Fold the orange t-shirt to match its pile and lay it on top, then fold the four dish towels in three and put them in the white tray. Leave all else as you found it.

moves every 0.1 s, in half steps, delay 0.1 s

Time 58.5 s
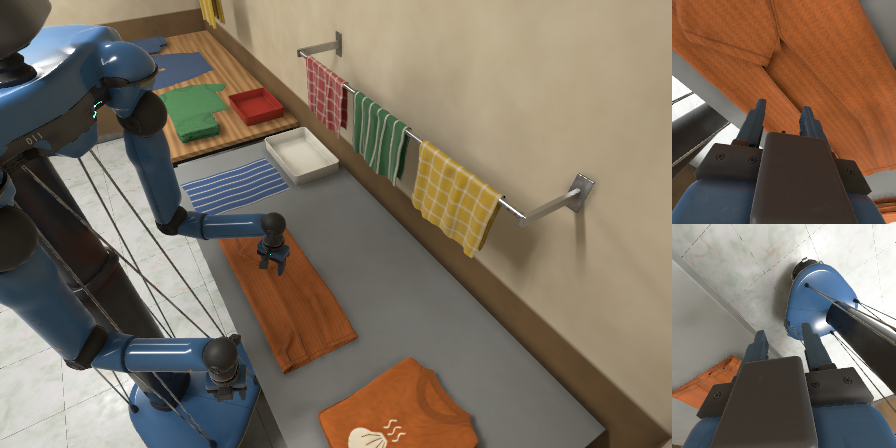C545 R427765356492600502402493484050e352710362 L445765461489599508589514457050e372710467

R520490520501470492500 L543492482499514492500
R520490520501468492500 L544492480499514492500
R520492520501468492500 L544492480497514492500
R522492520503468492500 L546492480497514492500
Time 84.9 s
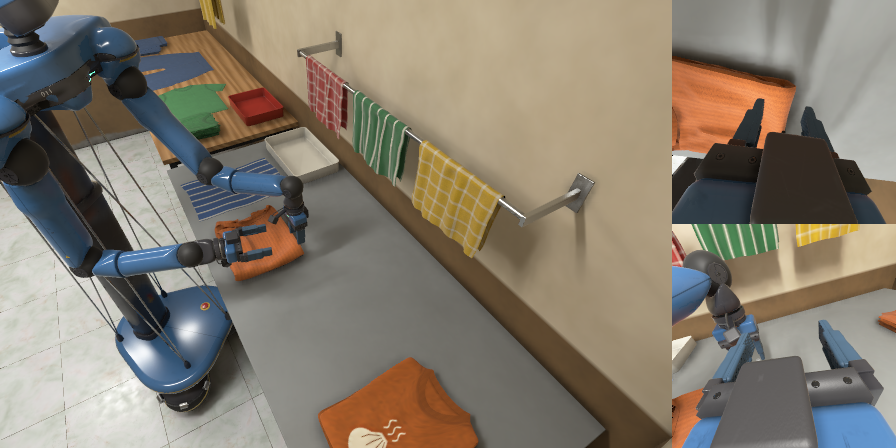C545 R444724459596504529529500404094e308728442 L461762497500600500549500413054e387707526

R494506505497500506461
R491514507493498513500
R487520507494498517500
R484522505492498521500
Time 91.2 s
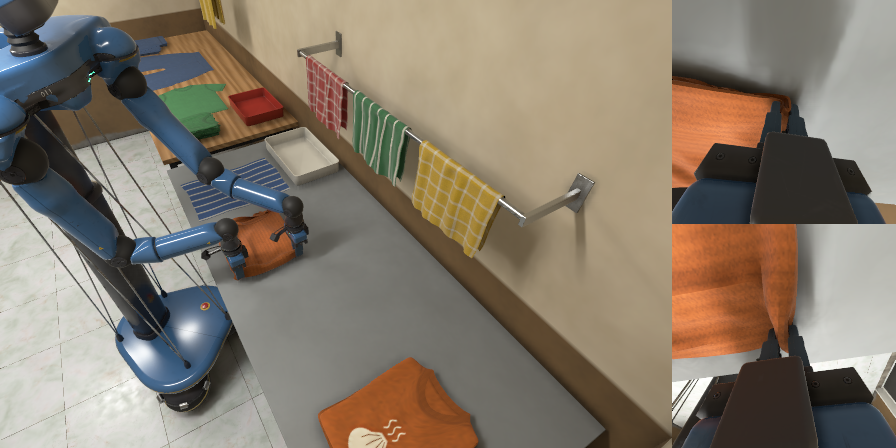C545 R409783470500600500548500412028e332724448 L460783496500600500549500413008e388707525

R502502500500500500490
R502500500500500500490 L500502500500500500490
R500500500500500500492 L500500500500500500490
R498500500500500500495 L500500500500500500495
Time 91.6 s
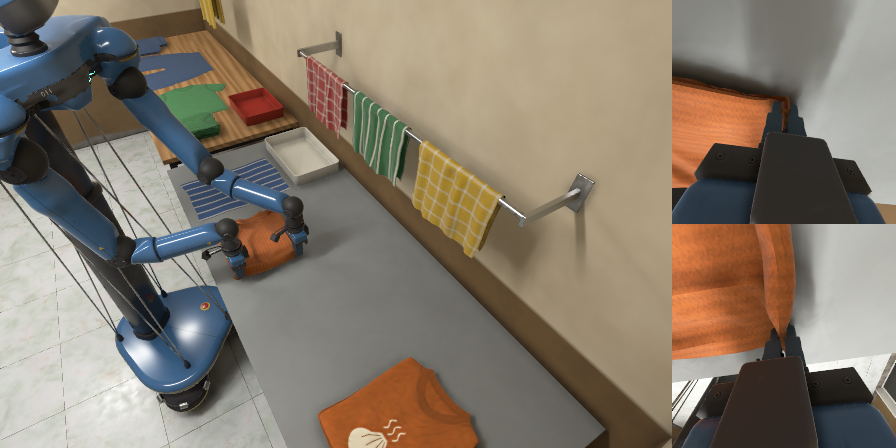C545 R409783470500600500548500412016e332724448 L460783496500600500549500413009e388707525

R498500500500500500492 L500500500500500500495
R500500500500500500490 L500500500500500500494
R500500500500500500491
R500500500500500500495
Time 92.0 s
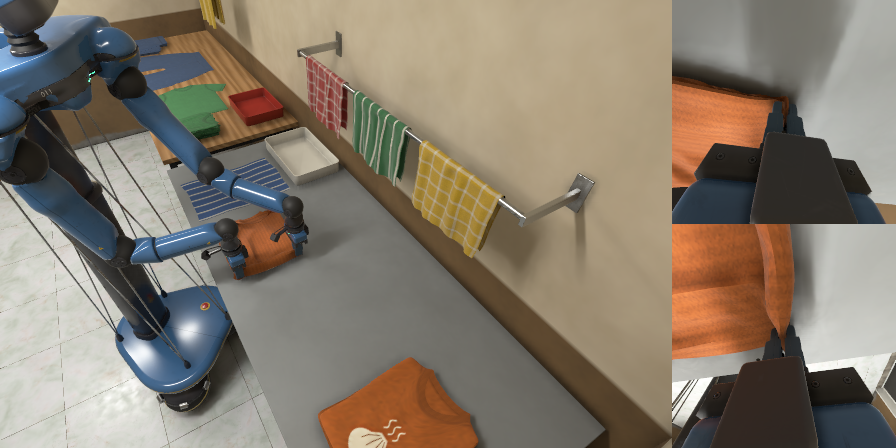C545 R409783470500600500548500412008e332724448 L460783496500600500549500413008e388707525

hold
hold
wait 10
R498490502500500496500 L498490504500500496500
R497480506499500494500 L497478508499502494500
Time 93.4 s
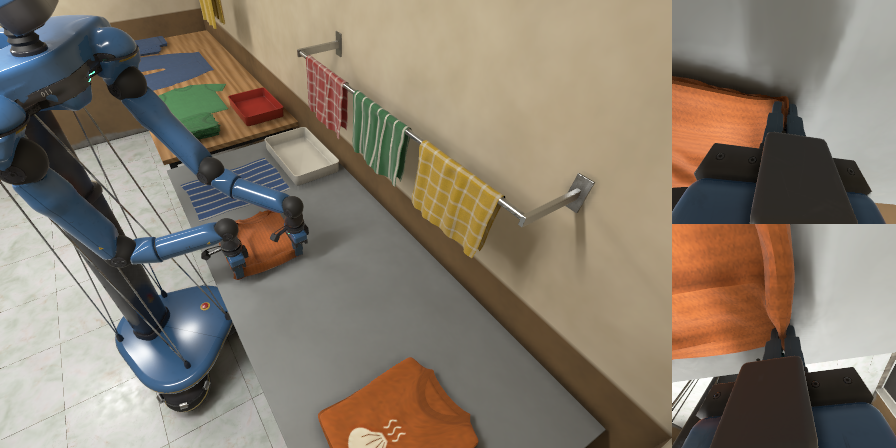C545 R409783470500600500548500412008e331725448 L460783497501600500549500413008e387708526

R495472509499500492500 L493472511499502492500
R495468511499500492500 L493470511499500492500
R493466511499500492500 L493468511499498492500
R493466511499500490500 L495464511499500490500
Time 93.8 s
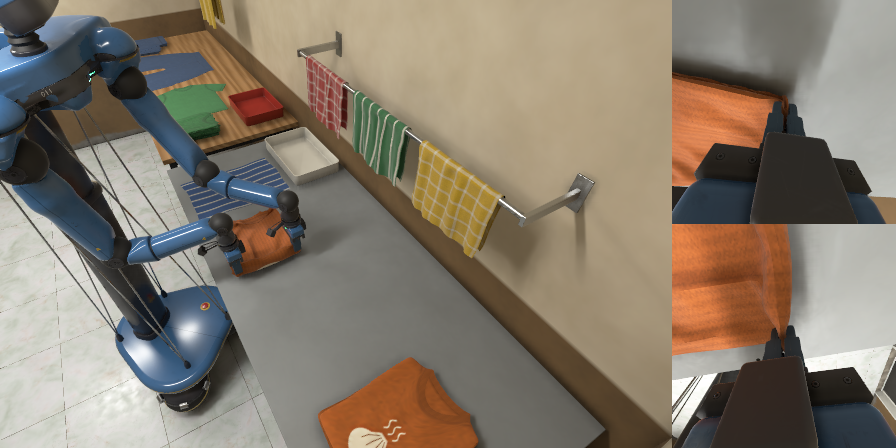C545 R408776472506600500548497412008e328725448 L459776499507600499548496413008e380713529

R495462509499500490500 L495462511499500490500
R497458508497500488500 L495460511499500490500
R497456508497500488500 L497456508499500488500
R497454508499500488500 L497454508499500486500
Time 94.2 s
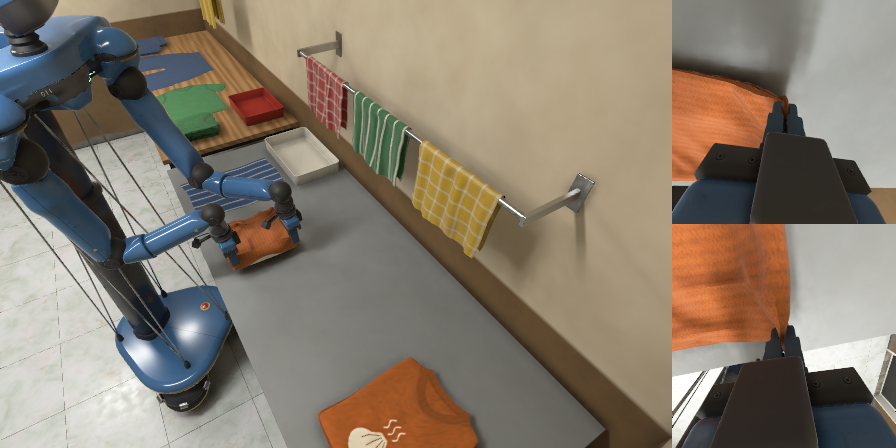C545 R407768474515599498548491413008e325726448 L458768501515599498548491413008e374717531

R499452506499500486500 L499452506499500486500
R498450504499500484500 L499450506499500486500
R500446504497500484500 L500446504499500484500
R502442504496500482500 L500444504498500482500
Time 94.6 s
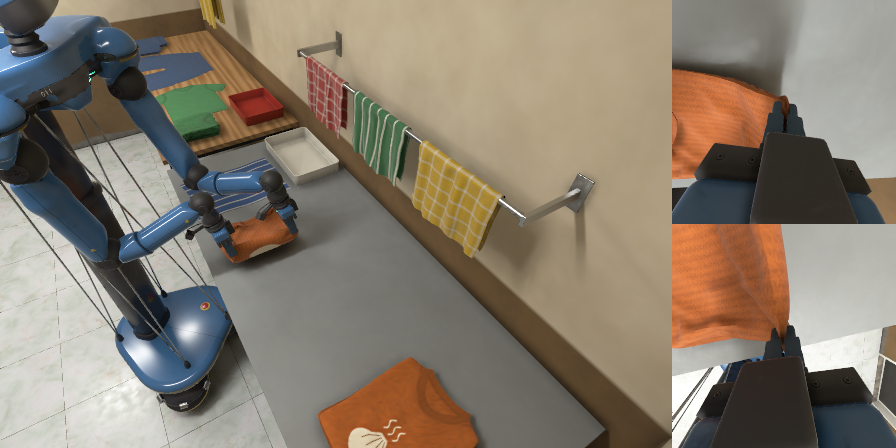C545 R406757476526597497546485413008e322726448 L458756503526597497546485413008e370719533

R502440504496500482500 L503440506498500482500
R502440504496500482500 L503438506498500482500
R504436504496498480500 L503438506496498480500
R504436502496498480500 L503436506496498480500
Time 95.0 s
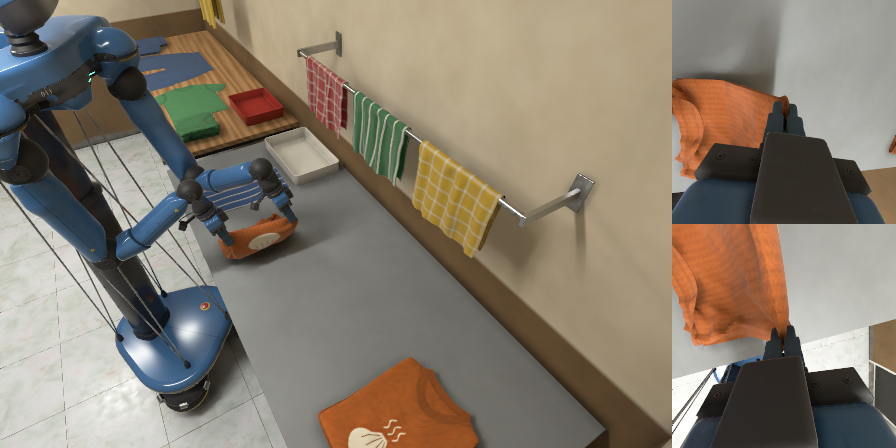C545 R407743477539592495544477413008e321727448 L458743504539592495544477413008e366721534

R504434500496500480500 L503434506496498480500
R506430499496498478500 L502432504496498480500
R509428493494496478500 L504428502496496478500
R513424487492494479500 L506424499494494478500
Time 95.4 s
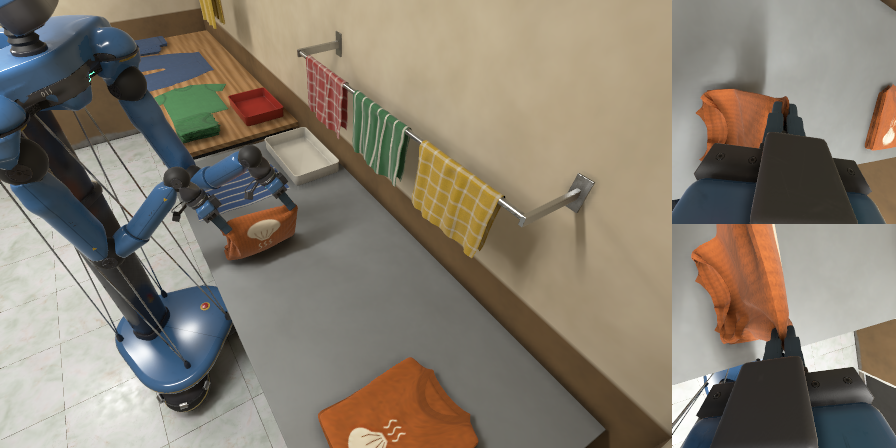C545 R408728477553585493541468415008e322726449 L459728505553585493541467415008e365721534

R516422480488494479500 L508422497490494479500
R520422474486492477500 L510422495486492479500
R523424470486492479500 L510426495486490479500
R525430468484492481500 L509430493486490481500
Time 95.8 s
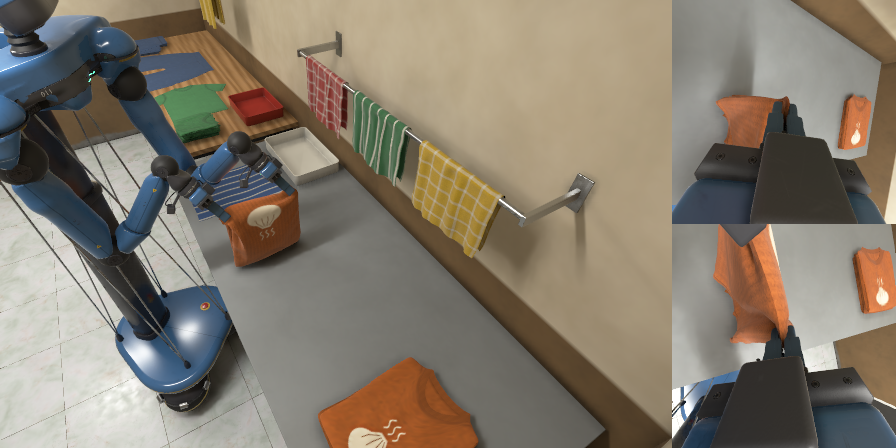C545 R412711472566574490540454421008e327725452 L460711504566575490540454421008e367720533

R525438468485490485500 L507438493485490485500
R525444468485490487500 L505446493485490487500
R527450467485490489500 L505452493485490489500
R527454469485488491500 L504456496485488491500
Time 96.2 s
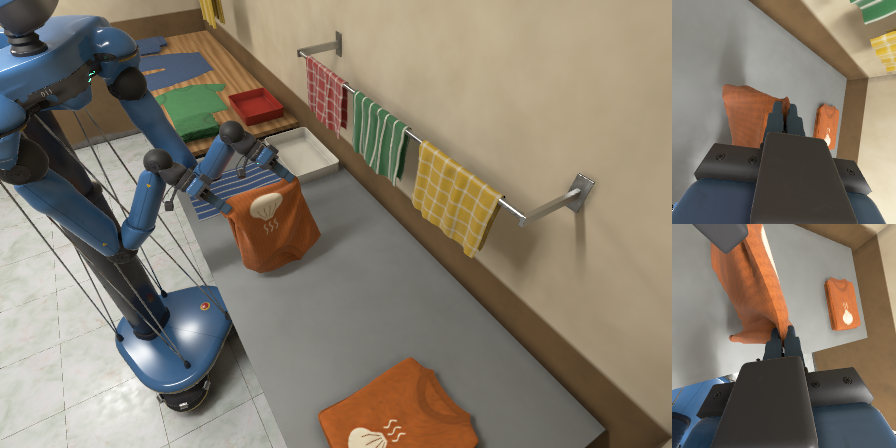C545 R418697464574566487540441430008e334724453 L462697502574566487540441430008e370719531

R527458469483488494500 L502458496485488493500
R529460467481488494500 L501460494483488494500
R531462467481488494500 L499462494484488496500
R531464467481488494500 L497464494484486496500
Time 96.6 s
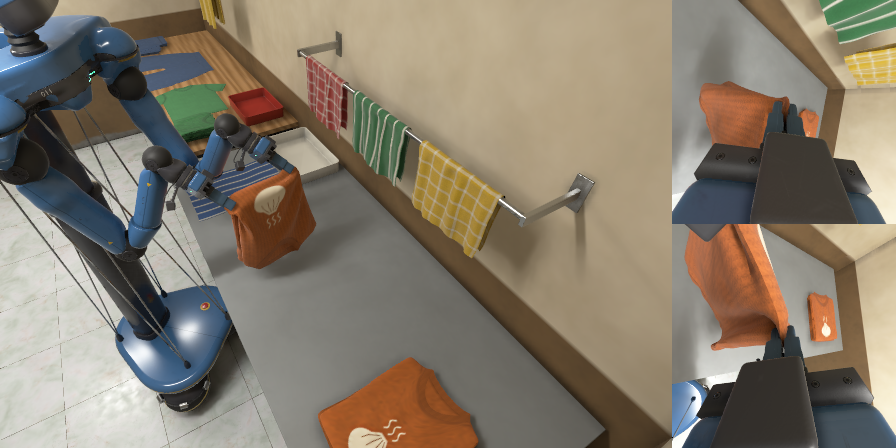C545 R425688457578561486543431442008e341721452 L462688501578560486543431442008e373717529

R531466467482488496500 L497466494482486496500
R533470467482486496500 L497470492482488496500
R535472467482486498500 L495474492482486496500
R533474469482488498500 L493476491482486498500
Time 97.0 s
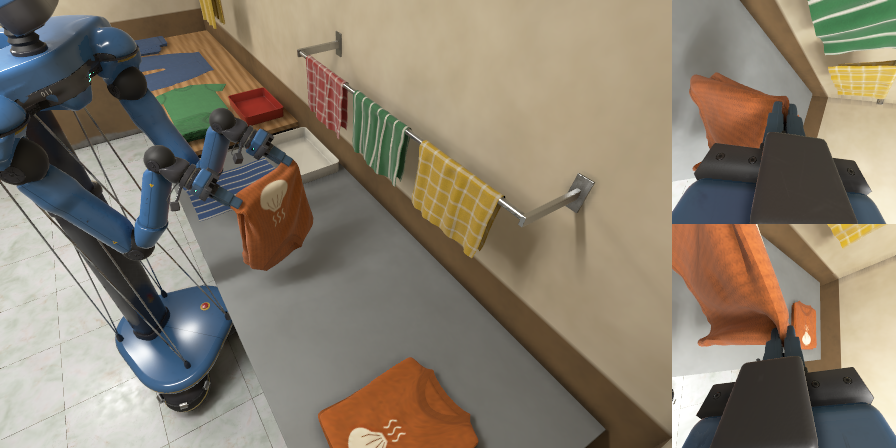C545 R433681450581556486546422457008e349718450 L461681500581556486546423456008e375715526

R533478471482488498500 L493478491482488500500
R534482473482486498500 L493480491482488500500
R534484475482486500500 L493484491482488500500
R532486477482488500500 L493486489482488500500
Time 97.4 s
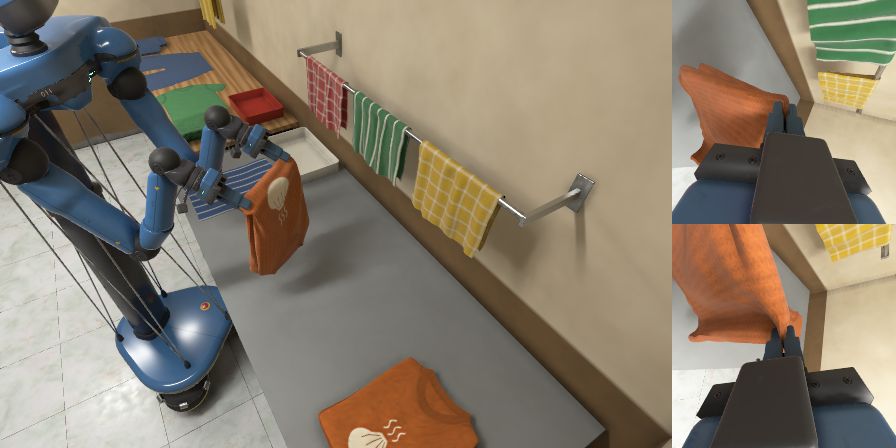C545 R440677443583554487549417473008e355715446 L460677497583554487549418472008e376714524

R530488479484490499500 L493488489484488499500
R528490479486490499500 L493492489486488501500
R526492481486490501500 L493494489486490501500
R525494484488490501500 L493494491488492501500
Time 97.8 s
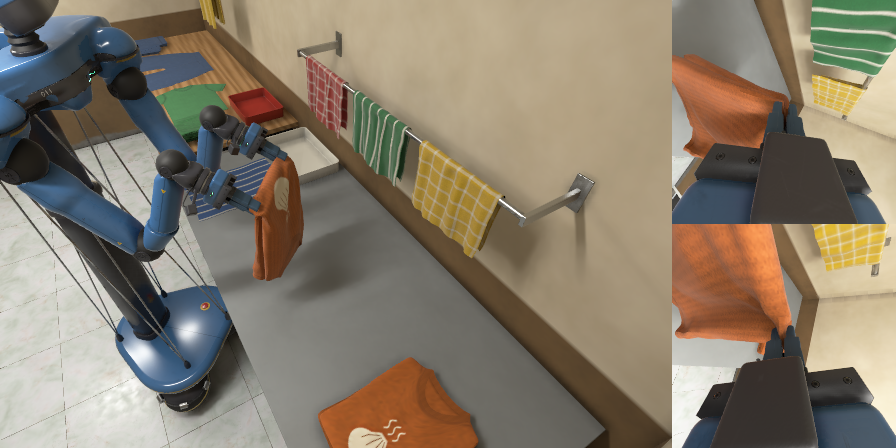C545 R447675438584553488551415487007e359713444 L459675495584553488552415487008e376713522

R513496491492494501500 L493496495492494501500
R504498498
hold
hold
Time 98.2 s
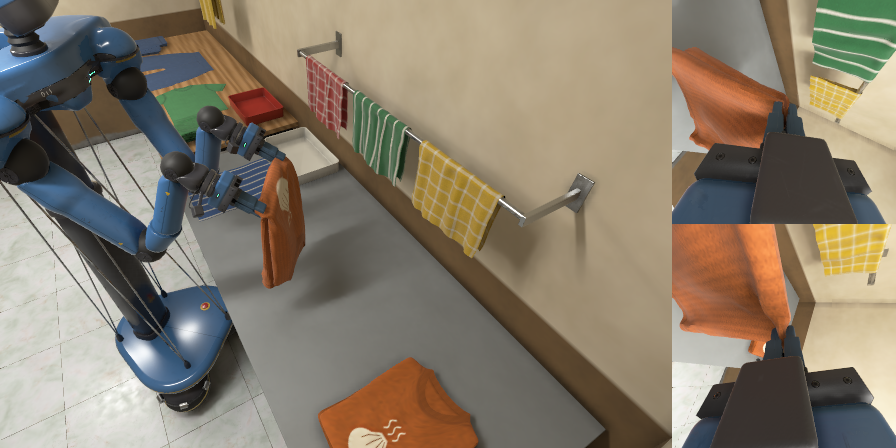C545 R450674436584553488553415493007e360712443 L458674494584553488552415493008e376713521

hold
hold
hold
hold
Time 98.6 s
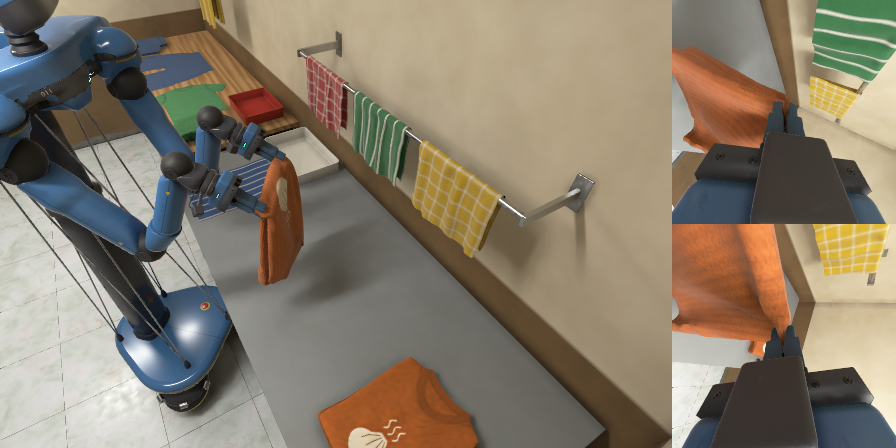C545 R450674437584553488553415493007e360712443 L458674494584553488552415492008e376713521

hold
hold
hold
hold
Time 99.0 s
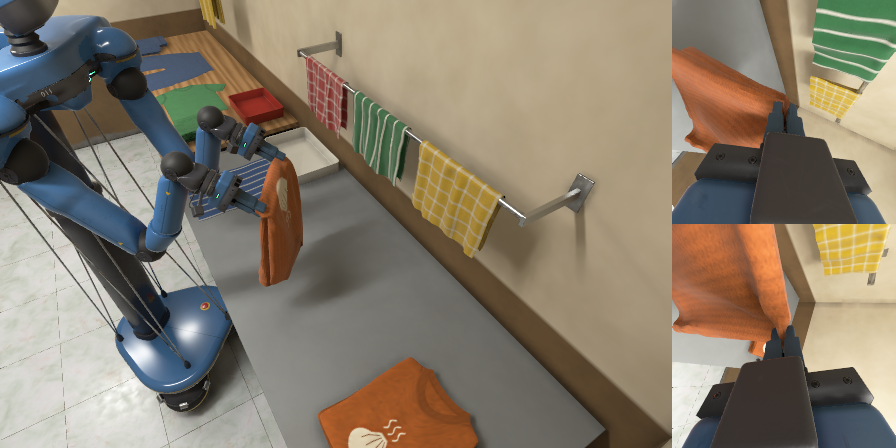C545 R450674437584553488553415493007e360712443 L458674494584553488552415492008e376713521

hold
hold
hold
hold
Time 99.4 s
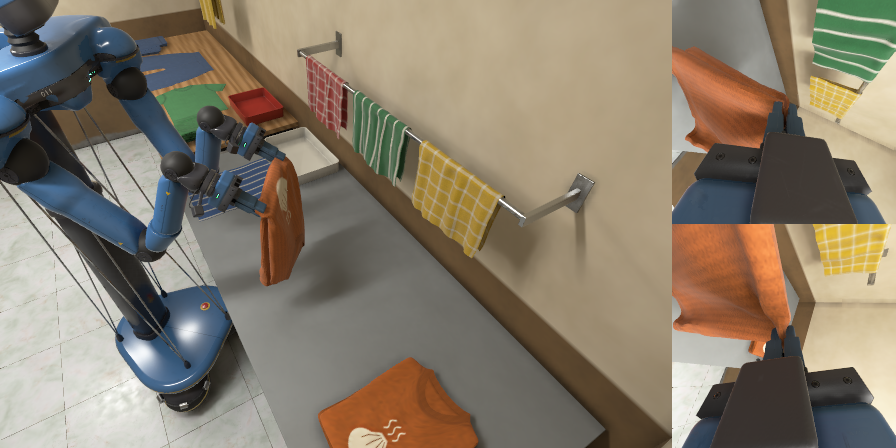C545 R450674436584553488553415493007e360712443 L458674494584553488552415492008e376713521

hold
hold
hold
hold
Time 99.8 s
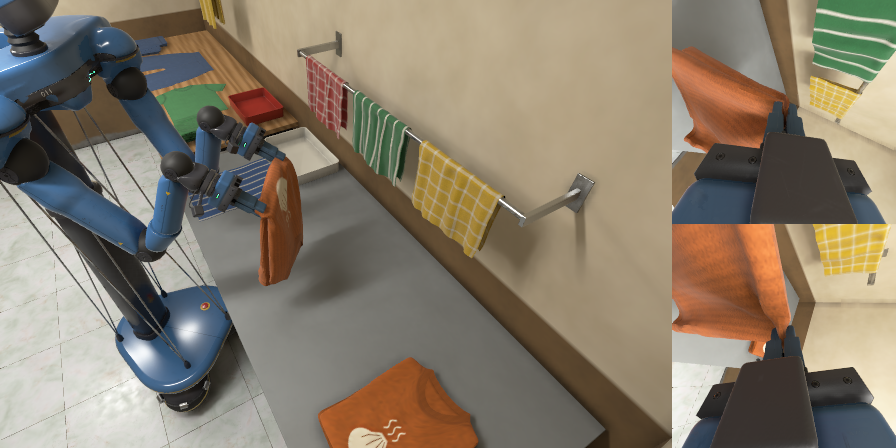C545 R450674437584553488553415493007e360712443 L458674494584553488552415492008e376713521

hold
hold
hold
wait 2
B501498500
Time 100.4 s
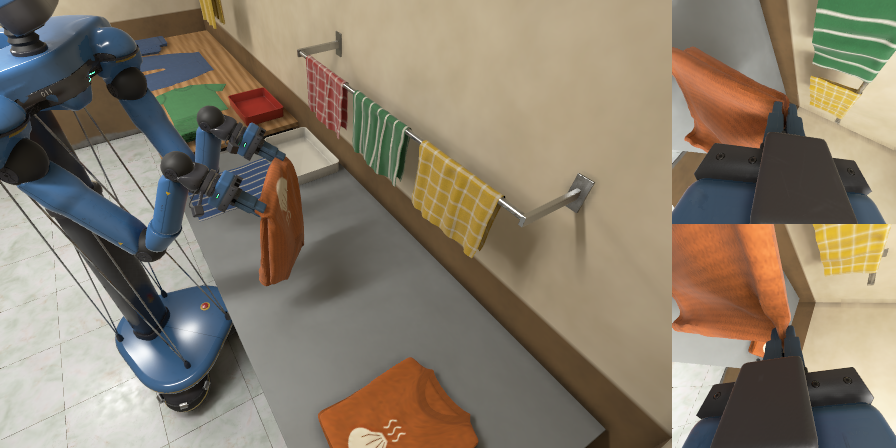C545 R450674437584553488553415493007e360712443 L458674494584553488552415492008e376713521

B502495502
B502491504
B503486506
R498500496 L500498496 B505480508
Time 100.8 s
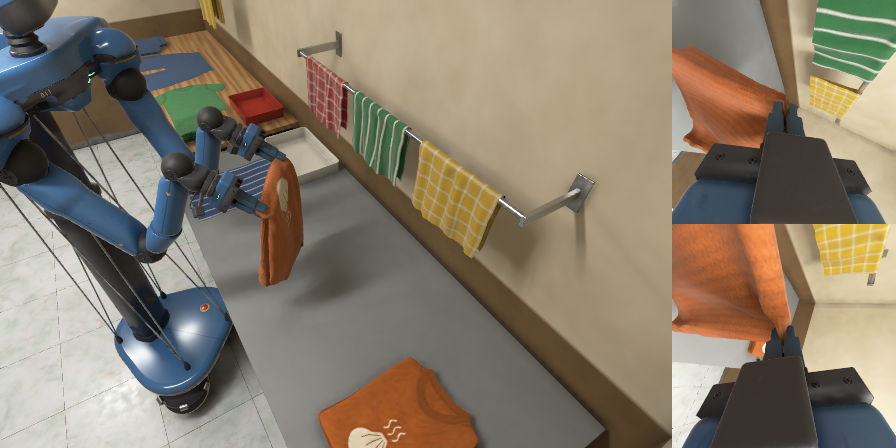C545 R451674435584553489553415494007e361712440 L458674492584553489553415493008e376713518

B507476511
B508472513
B509467514
B510463516
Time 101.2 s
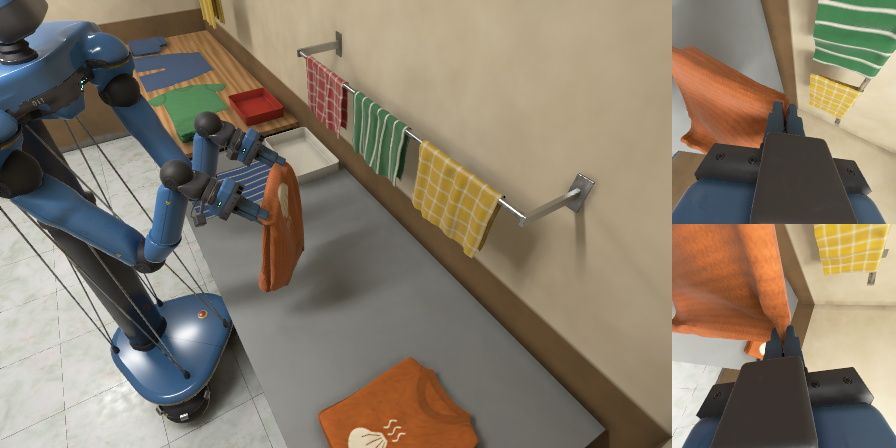C545 R454674427584553492553415495007e364712429 L459674485585553492553415495008e376713508

B511459518
B512456520
B514452522
B515448523
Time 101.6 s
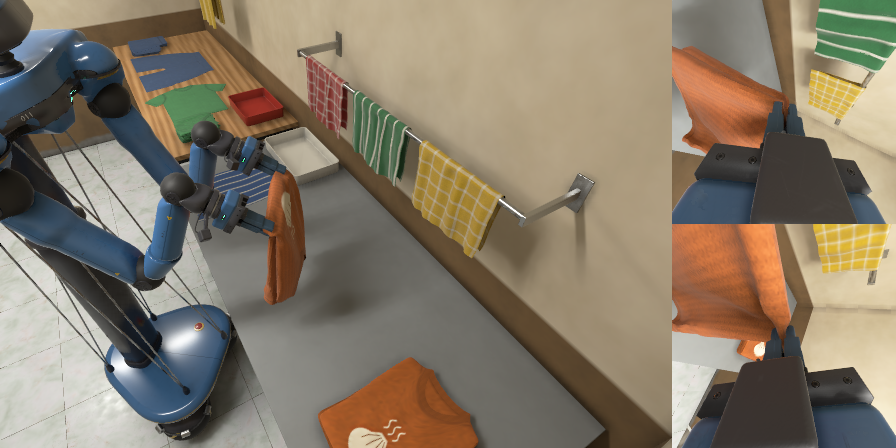C545 R459674416585553497553415499007e369712412 L460674474585553498553415498008e376713492

B515445524
B516443525
B517440527
B518438528
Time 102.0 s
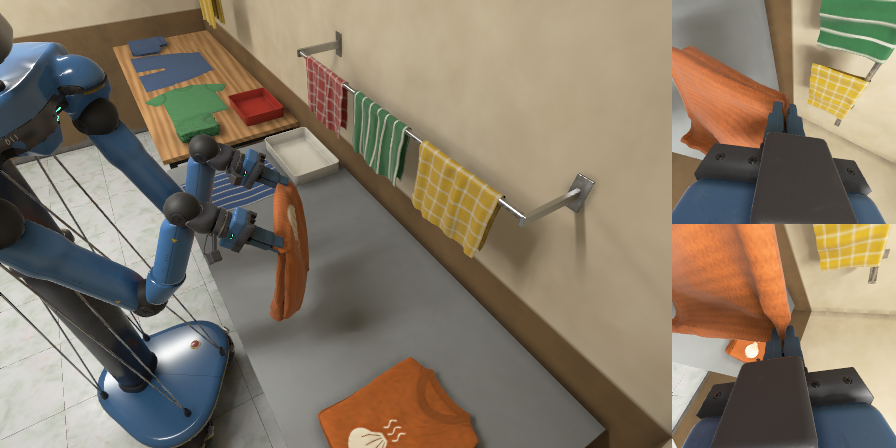C545 R466674402585553504553415503007e377712391 L463674460585553504553415503008e378713471

B519436529
B519434529
B519432529
B520431530
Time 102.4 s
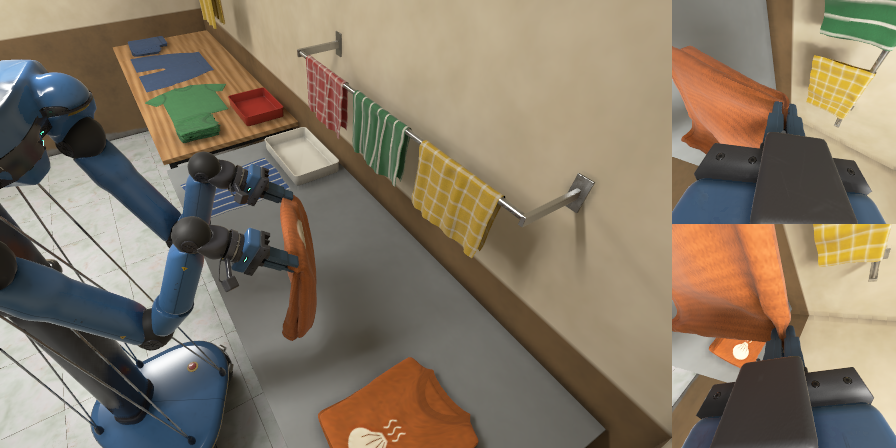C545 R477674387584553512552415508007e389712368 L469674444584553512552415507008e382713447

B520431531
B520431531
B520431531
B520431531
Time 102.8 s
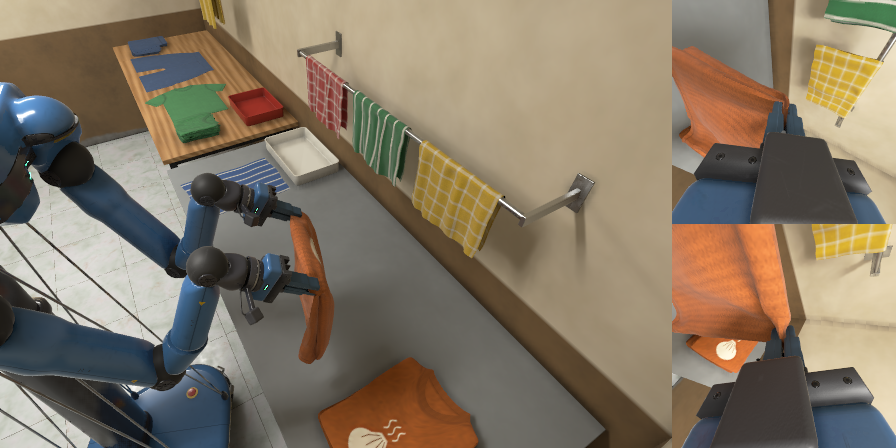C545 R489674372583553520551415513007e403712345 L475674428582553520551415512008e389713423

B520431531
B520432530
B519434529
B518435529
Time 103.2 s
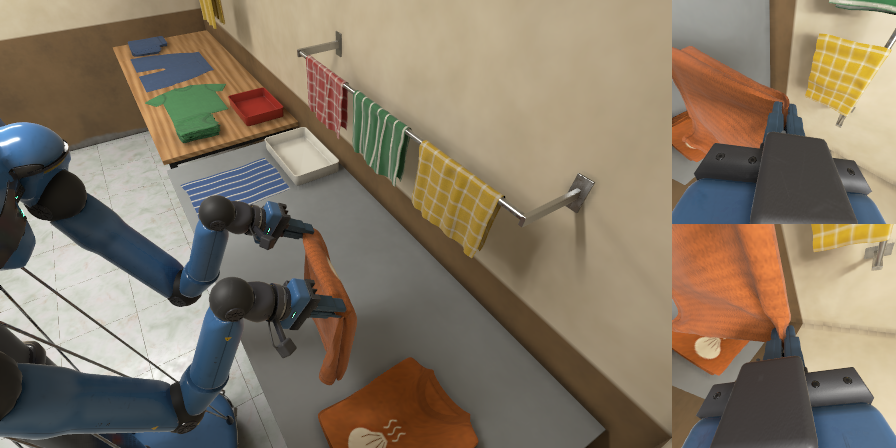C545 R503674358580553528550415517007e420712323 L484674413580553528550415517008e398713400

B518437528
B517439527
B516443526
B516445525
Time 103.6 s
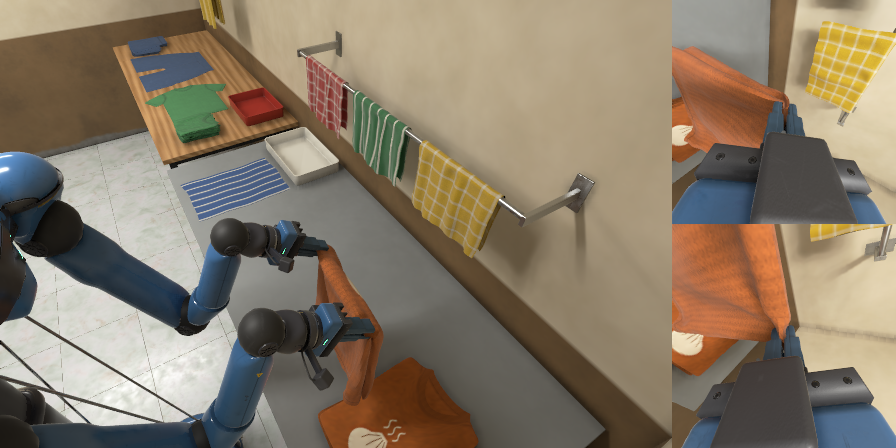C545 R516674347578553534548415522007e436712305 L492674400577553535548415521008e408713380

B515448523
B514451521
B512454520
B511458518
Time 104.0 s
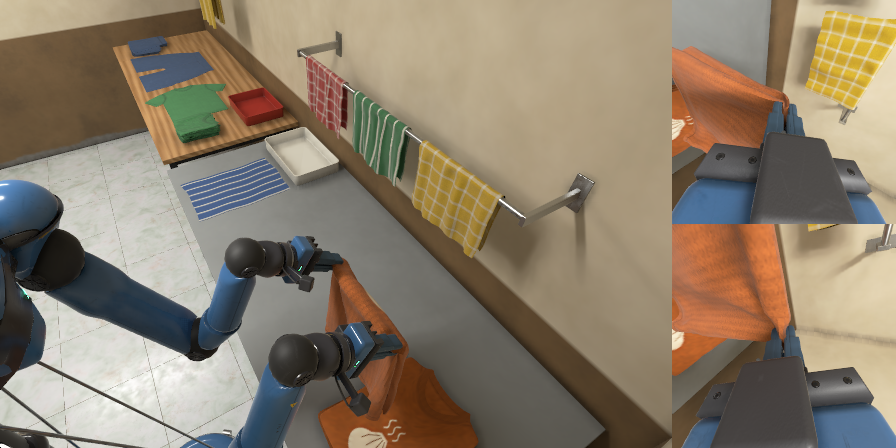C545 R527674339575553540547415525007e450712292 L500674390575553540547415525008e417713364

B510463517
B509467515
B508471513
B507475511
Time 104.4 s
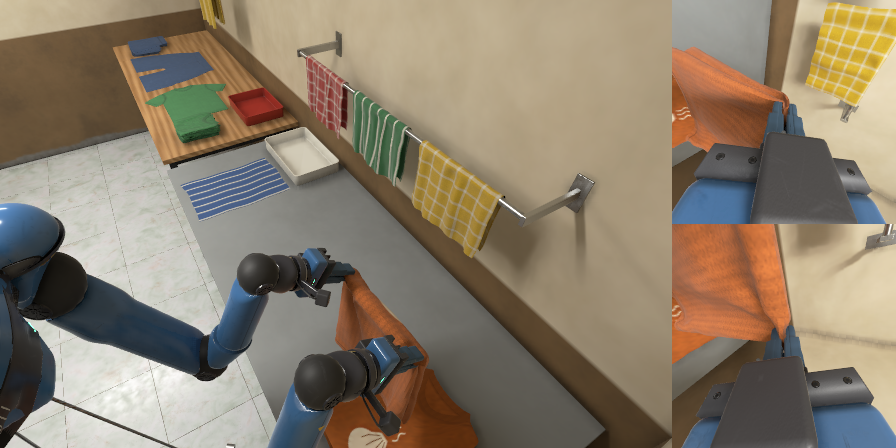C545 R535674334573553543545415527007e461712283 L505674384573553543546415527008e424713354

B506480509
B504485507
B502490504
B501494502
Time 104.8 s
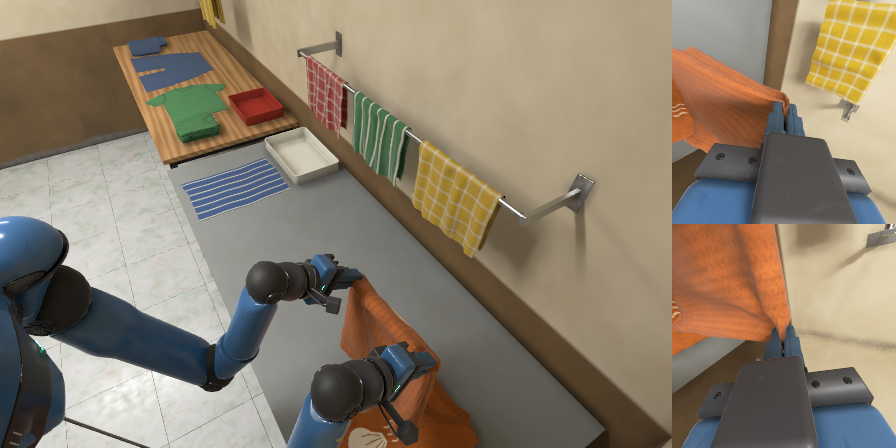C545 R539675332572553545545415528007e466712279 L509674381572553545545415528008e428713349

hold
hold
hold
hold
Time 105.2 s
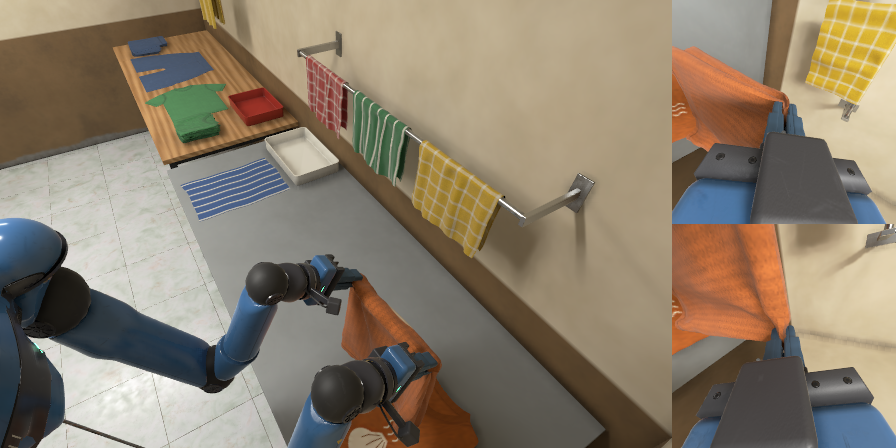C545 R539674332572553545545415528007e466712279 L508674381572553545545415528008e428713349

hold
hold
hold
hold
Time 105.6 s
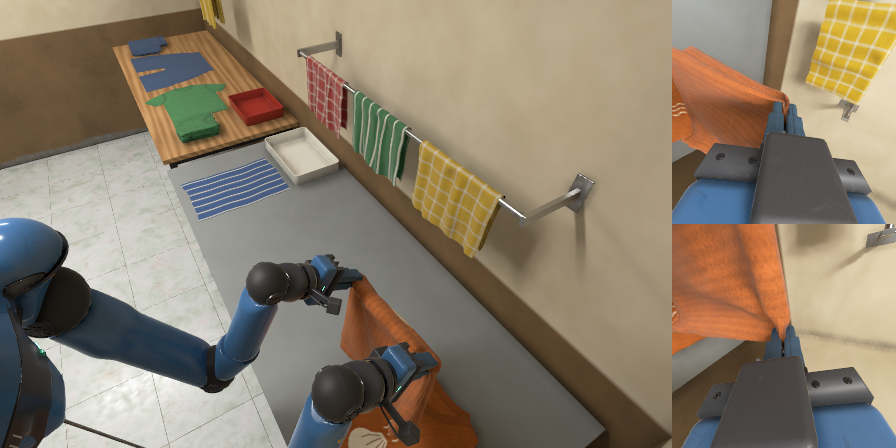C545 R539674332572553545545415528007e466712279 L508674381572553545545415528008e428713349

hold
hold
hold
hold
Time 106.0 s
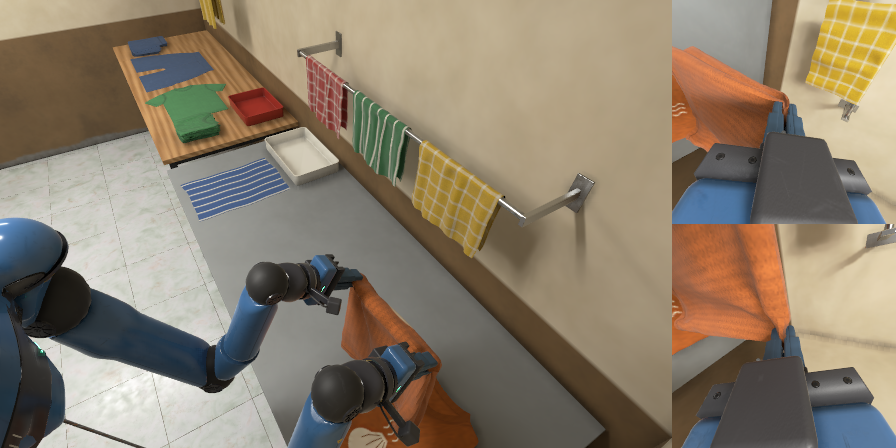C545 R539674332572553545545415528007e466712279 L508674381572553545545415528008e428713349

hold
hold
hold
hold
hold
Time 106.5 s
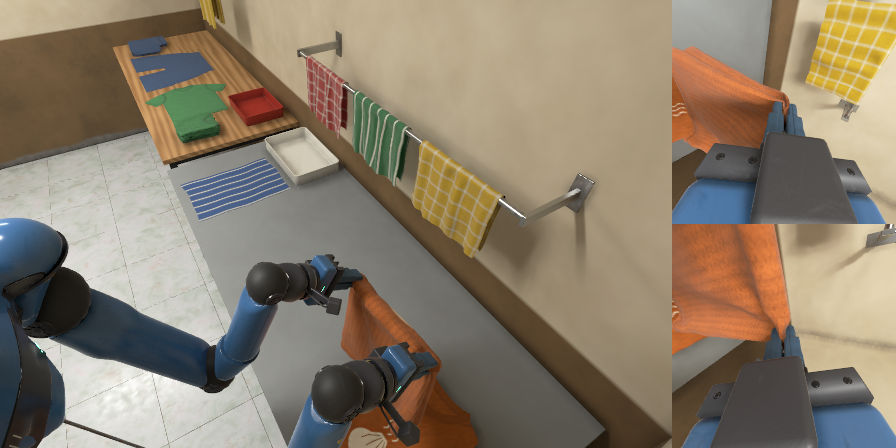C545 R539674332572553545545415528007e466712279 L508674381572553545545415528008e428713349

hold
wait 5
R516500502 L516500502
R534500503 L535500505
R545502504 L547500506
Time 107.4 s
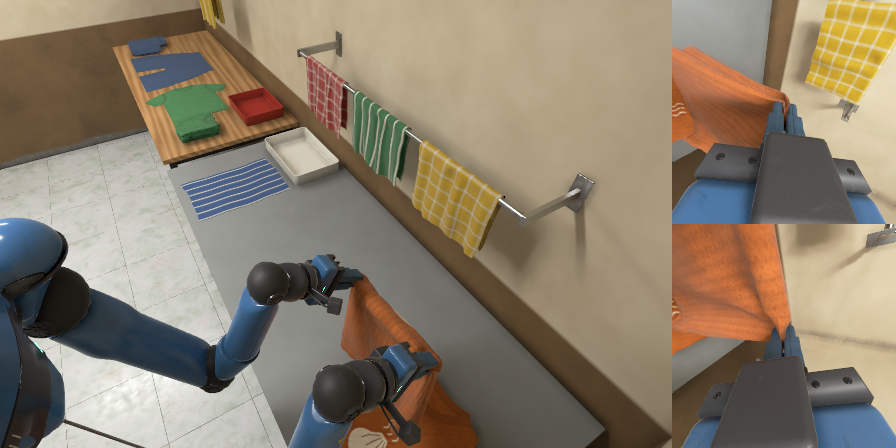C545 R541674332572553545545415528007e468711279 L511674381572553545545415528008e430712349

R551502505 L551502505
R555502507 L553504505
R555504507 L555504507
R555504507 L557504507
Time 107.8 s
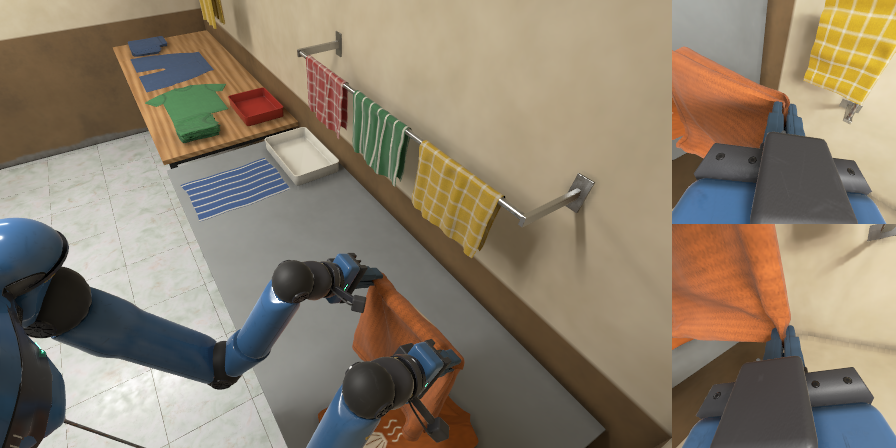C545 R553675334572553545545415528007e473708279 L523675383572553545545415528008e435708350

R557506507 L559504507
R559506507 L559508507
R559508507 L559510509500502500500
R555510509 L557510509
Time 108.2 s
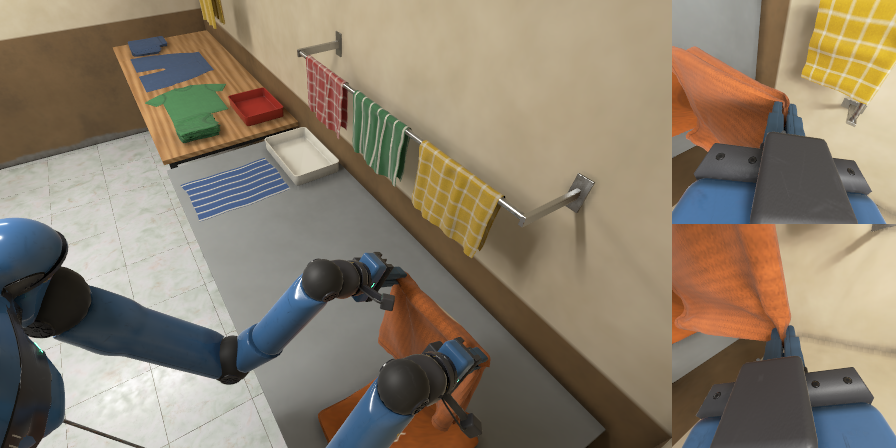C545 R566677335572553545545415528007e479704279 L536677384572553545545415528008e440703351

R553512509 L553510509
R549510507 L549510509
R545510508 L545510510
R543512508500502500500 L543512508
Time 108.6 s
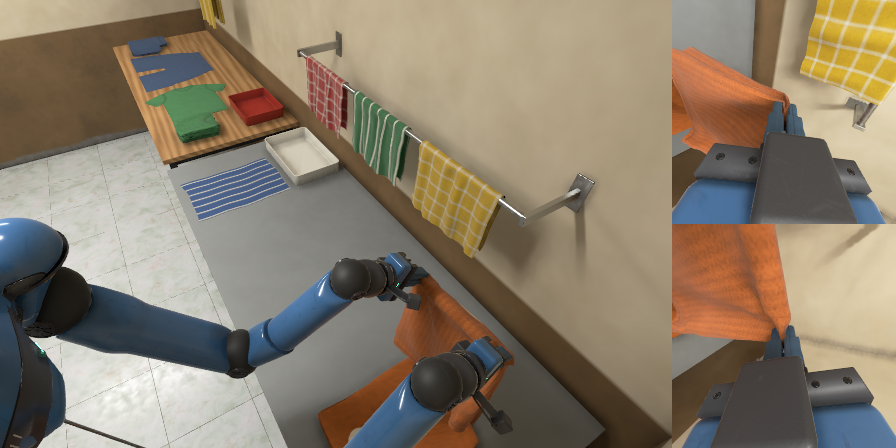C545 R578680337572553545545415528007e484699279 L548680387572553545546415528008e445698352

R541514508 L541514508
R537516509 L537516509
R533518509 L533518509
R531518507 L531518507
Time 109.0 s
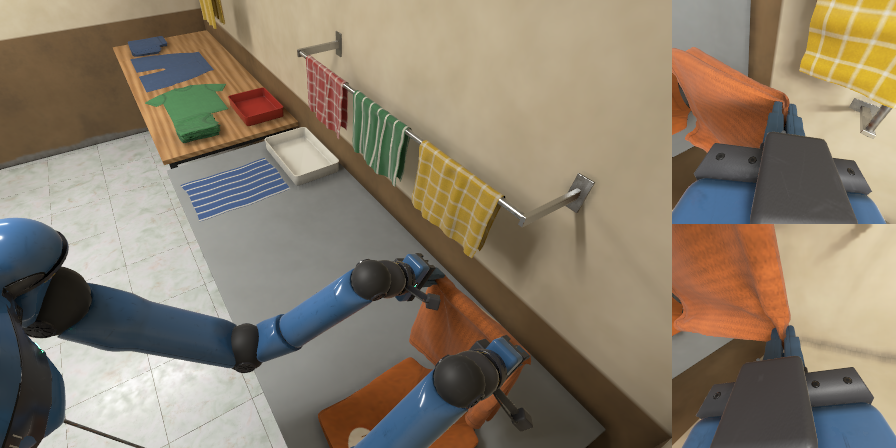C545 R588684339572553544545415528007e488696280 L557684388572553545546415528008e448695352

R529518505 L529518507
R525518506 L525520506
R521518506 L521520506
R516518504 L516518504
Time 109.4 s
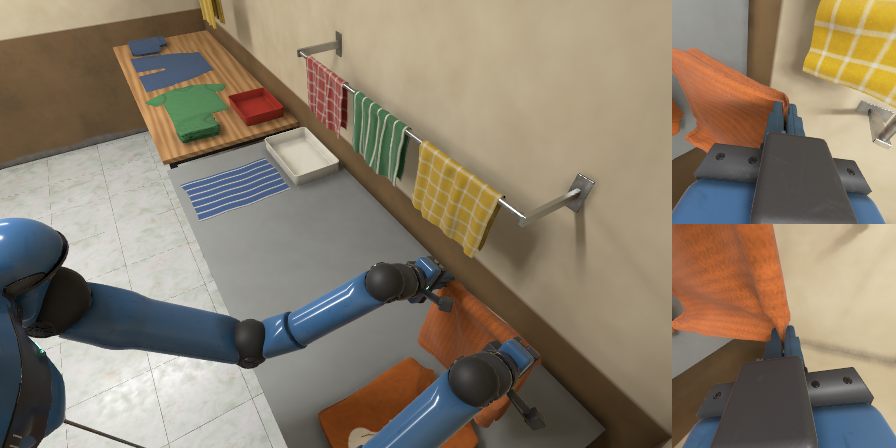C545 R594688341572553544545415528007e490693280 L564688390572553545546415528008e451692353

R514518505 L513516505
R512514503 L510514503
R508510503 L508512503
R502506502 L504506502
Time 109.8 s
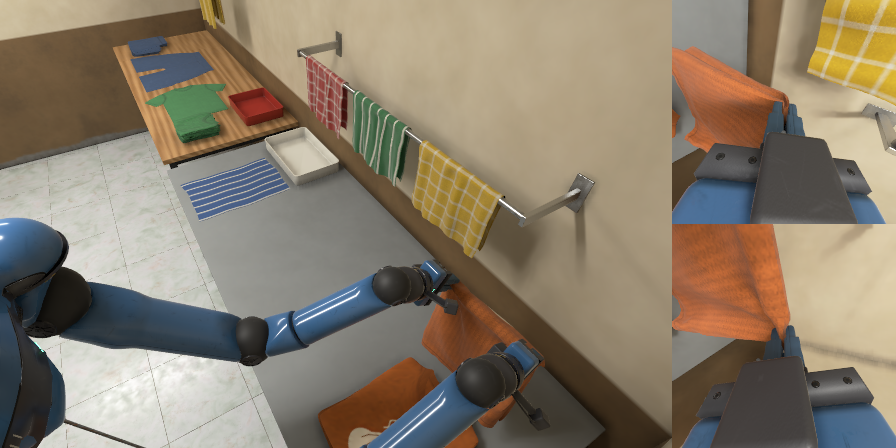C545 R598692342572553544545415528007e491692280 L567692391572553545546415528008e451691353

L500500500
hold
hold
hold
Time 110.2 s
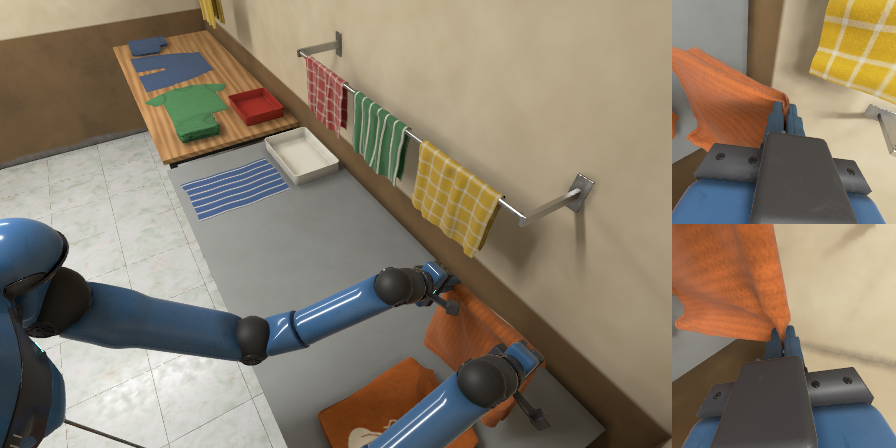C545 R598693342572553544545415528007e491692281 L567693391572553545545415527008e451691353

hold
R498498500 L498498498
hold
hold
